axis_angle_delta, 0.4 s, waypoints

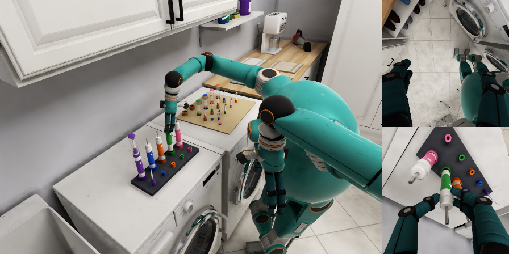R 522 -185 178, 23 4 -97, -15 99 1, 18, tips 0 -18 146, 12 18 147, -12 17 147. L 246 312 277, 0 1 -100, 0 -100 -1, 126, tips 0 75 145, 12 -74 147, -12 -74 147. Base. Camera 446 726 772, -3 -83 -55, -99 8 -7

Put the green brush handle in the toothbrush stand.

right position: 0.0 0.0 -1.4; gripper: 0.4; thumb: 0.0 1.0 -0.4; index: 0.0 -0.8 -0.3; middle: 0.0 -0.7 -0.2
left position: 0.0 0.0 0.0
base: 0.0 0.0 0.0
